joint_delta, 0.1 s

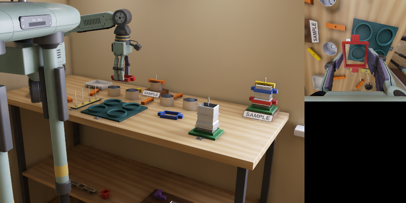R joints -44 114 66 116 58 99 10, 571 -142 145, 0 1 -100, -100 0 0, 64. Torso joints 579. Base. Camera -727 -808 483, 88 36 -30, 38 -93 1

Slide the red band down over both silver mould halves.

R599508505482496497433493 T501 B500500500
